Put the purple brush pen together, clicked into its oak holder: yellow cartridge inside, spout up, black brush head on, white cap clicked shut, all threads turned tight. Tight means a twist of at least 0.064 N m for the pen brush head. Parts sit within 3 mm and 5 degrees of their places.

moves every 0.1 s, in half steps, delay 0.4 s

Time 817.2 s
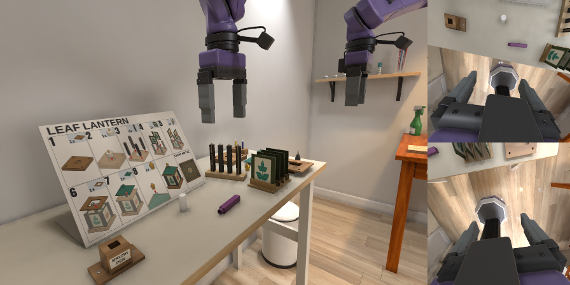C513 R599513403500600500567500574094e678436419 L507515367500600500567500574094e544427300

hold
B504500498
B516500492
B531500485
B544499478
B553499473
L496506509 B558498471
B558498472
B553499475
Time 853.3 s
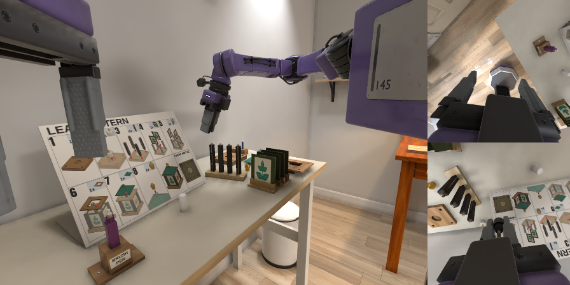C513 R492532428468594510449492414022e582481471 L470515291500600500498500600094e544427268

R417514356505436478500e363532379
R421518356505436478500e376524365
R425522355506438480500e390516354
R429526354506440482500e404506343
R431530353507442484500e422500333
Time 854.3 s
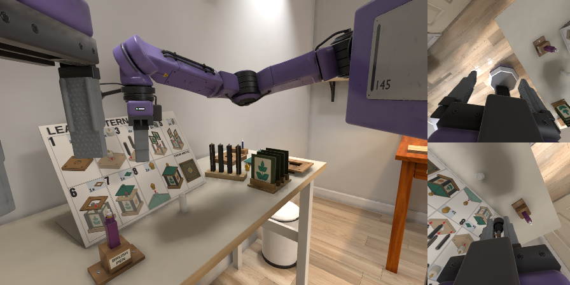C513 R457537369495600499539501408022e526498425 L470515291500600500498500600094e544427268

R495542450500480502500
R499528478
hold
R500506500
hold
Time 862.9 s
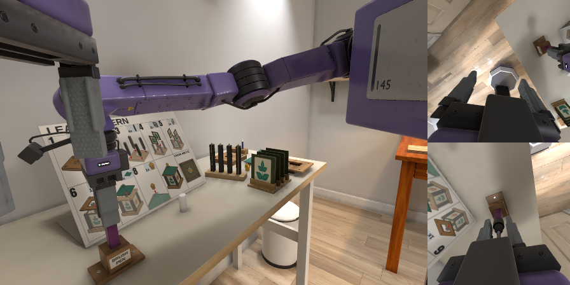C513 R450556343500600500561500421032e521497386 L470515291500600500498500600094e544428268

R502500500500644500493
R502500500500652500504e498502500
R502500500500654500500
R502500498500654500500
R500500498500656500500
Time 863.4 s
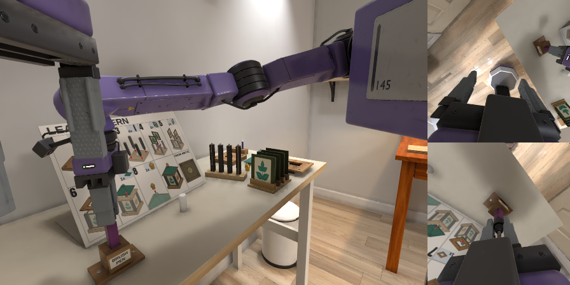C513 R449556343500600500511500401022e521497386 L470515291500600500498500600094e544428268

R500500498500656498500e501496496
R500500498500656498500
R500500498500654500500
R500500500500654500500e500502502
R500500500500654500500
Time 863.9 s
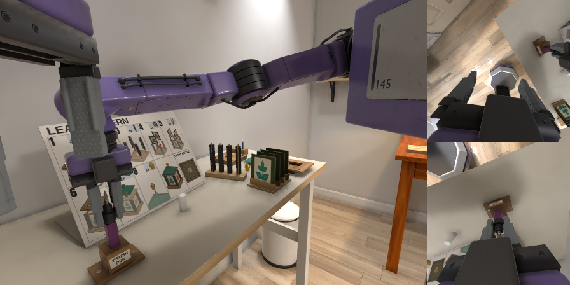C513 R450556343500600500415500447022e521496387 L470515291500600500498500600094e544427268

R500500500500656500500
R500500500500656500500e500500502
R500500500500656500500
R500500500498656500500
R500500500498656500500
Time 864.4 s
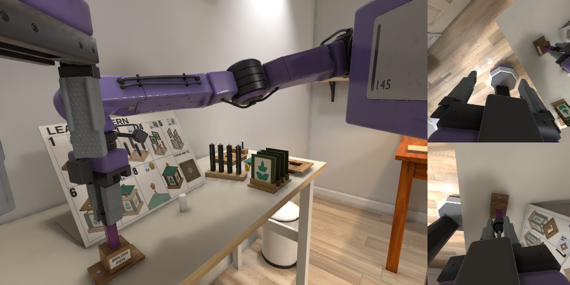C513 R450556343500600500415500553022e521496386 L470515291500600500498500600094e544427268

R500500500498654500500e498502502
R500500498500654500500
R500500498500650500500
R502500498500630500500
R502500498498598500500
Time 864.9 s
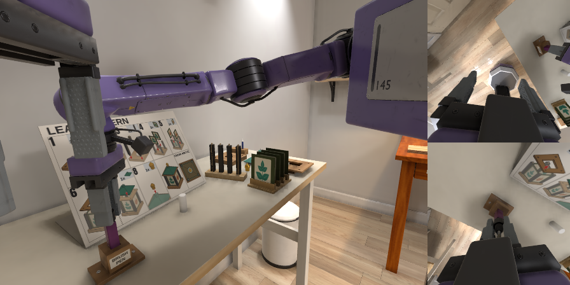C513 R450556343500600500511500599022e521495387 L470515291500600500498500600094e544428268

R500500500498540500500
R500500500498480500510e501508506
R500500500498422500500
R500500500500382500500
R500500500500360500500
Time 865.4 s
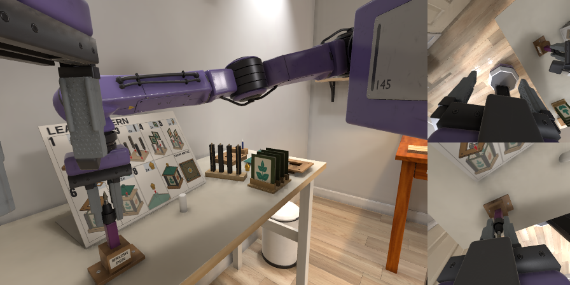C513 R450556343500600500586500551023e521494386 L470515291500600500498500600094e544427268

R500498500500350500500e504504499
R500500500500348500500
R500500502500348500500
R500500500500348500500e503506497
R500500500500348500500
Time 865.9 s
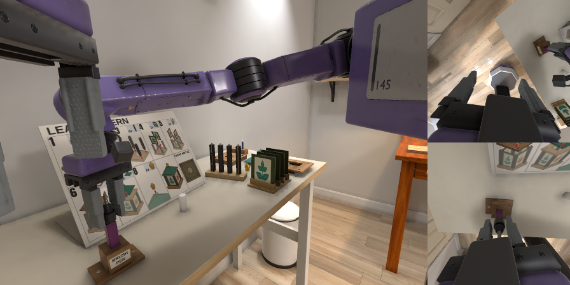C513 R450556343500600500537500593033e521495387 L470515291500600500498500600094e544428268

R500500500500348500500
R500500500500348500500
R500498500498348500500e500504500
R500500500498348500500
R500500500500348500500
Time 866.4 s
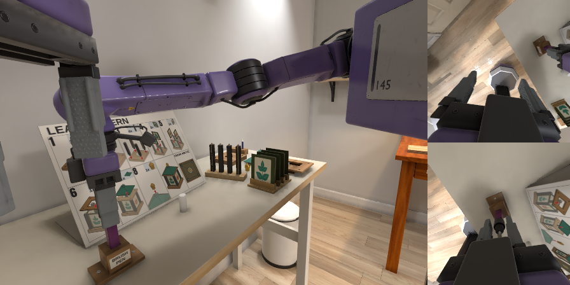C513 R450556343500600500434500575033e521496386 L470515291500600500498500600094e544428268

R500500502500348502500e500508500
R500500500500348502500
R500500500500348500500
R500500500500348500500
R500498500500348500500e502504500
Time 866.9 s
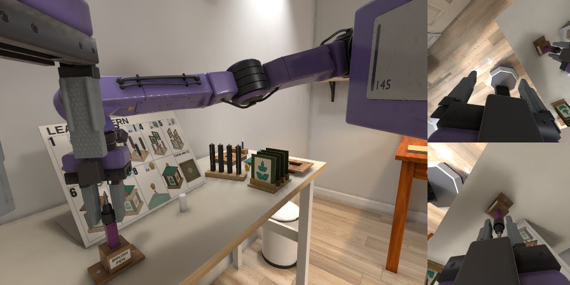C513 R450556343501600500403500476033e521496386 L470515291500600500498500600094e544427268

R500500500498348500500
R500500500498352500500
R500500500498372500500
R500498500500398500500
R500500500500438500500
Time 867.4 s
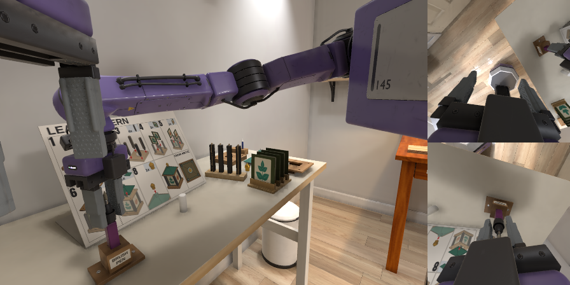C513 R450556343500600500478500403033e521496386 L470515291500600500498500600094e544427268

R500500500500470500500
R500500500500490500500
hold
hold
hold
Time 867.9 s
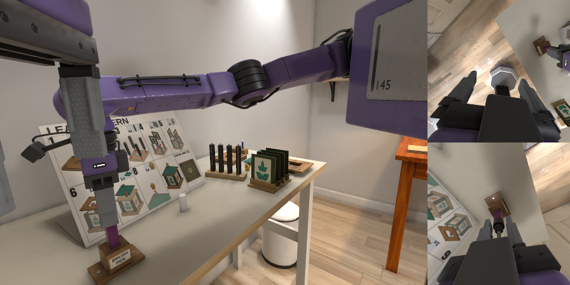C513 R450556343500600500551500414033e521496386 L470515291500600500498500600094e544428268

hold
hold
R502500500
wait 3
R500500502500524500483e502508502
R500500500500554500500
R500500500500594500500
R500500500500624500500
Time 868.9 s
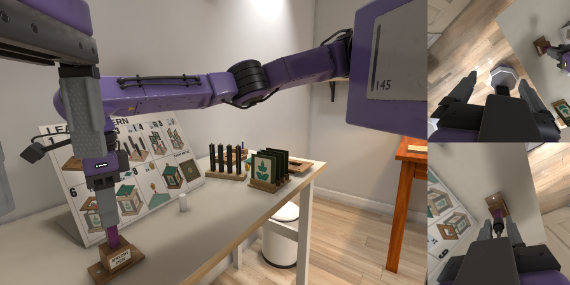C513 R450556343500600500553500415033e521496386 L470515291500600500498500600094e544428268

R500500500500644500500e500502502
R500500500500652500500
R502500500500654500504
R502500500500654500500e498500500
R502500500500654498500
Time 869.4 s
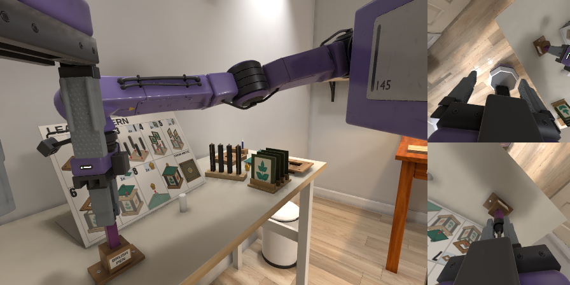C513 R450556343500600500502500400022e521497387 L470515291500600500498500600094e544428268

R502500500500656498500
R500500500500656498500e502498500
R500500500500656498500
R500500500500656498500
R502500500502654500500e500498498
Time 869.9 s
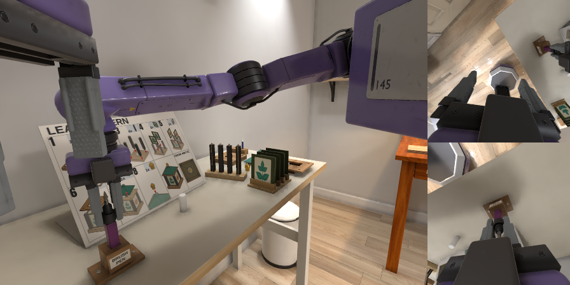C513 R450556343500600500411500454023e521497387 L470515291500600500498500600094e544427268

R502500500500654500500
R502500500500654498500
R502500500500656498500e502496498
R502500500500656498500
R502500500500656500500
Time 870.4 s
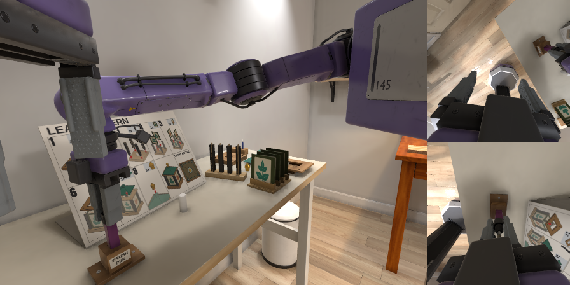C513 R450557343500600500420500560022e521496387 L470515291500600500498500600094e544428268

R502500500500654500500e500500502
R500500500500654500500
R500500500500650500500
R500500500500630500500
R500500500498600500500e499504506
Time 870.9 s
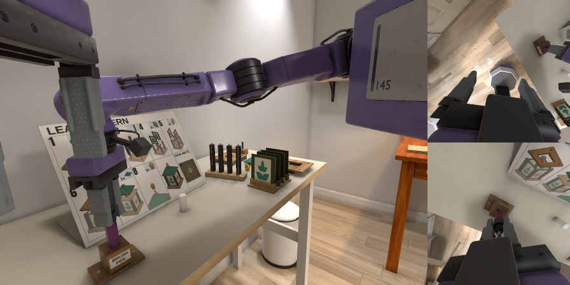C513 R450557343500600500520500598022e521495387 L470515291500600500498500600094e544428268

R500500500498540500500
R500500500500480500510
R502500500500420500500
R502500500500382500500
R500500500500360500500e502506498
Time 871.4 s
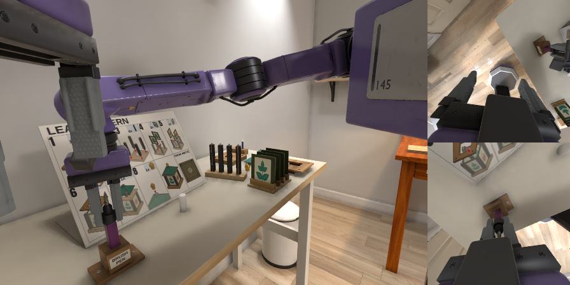C513 R450557343500600500590500543022e521494387 L470515291500600500498500600094e544427268

R500500500498352500500
R500500500500348500500
R500500500500348500500
R500498500500348500500e501504496
R500498500500348500500
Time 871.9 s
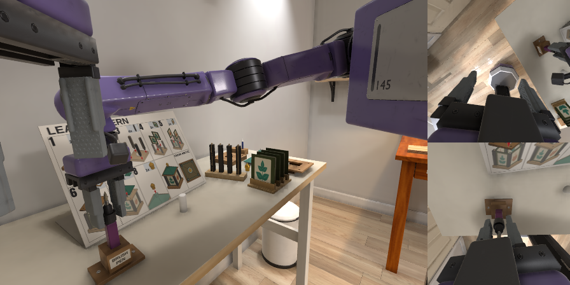C513 R450557343500600500545500589032e521495387 L470515291500600500498500600094e544428268

R500500500500348500500
R500500500500348500500e503504497
R500500500500348500500
R500500500500348500500
R500500500500348500500e503506497
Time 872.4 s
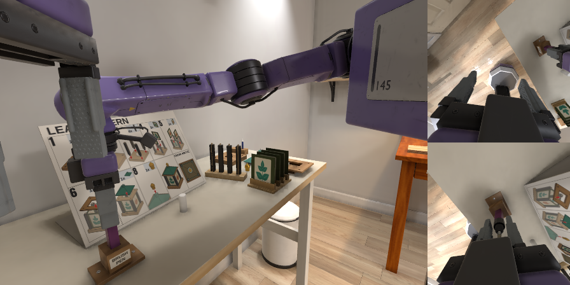C513 R450557343500600500441500581032e521496387 L470515291500600500498500600094e544428268

R500500500498348500500
R500500500498348500500
R500500502500348500500
R500500502500348502500e498504502
R500500500500348500500
